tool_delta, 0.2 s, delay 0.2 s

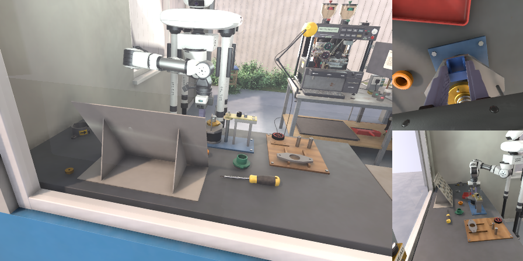R 43 417 994, 0 100 0, 21 0 98, 25. Base. Camera 517, 2 43 90, 100 -4 0

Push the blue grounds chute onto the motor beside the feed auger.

R500499500500499500515 B500500500
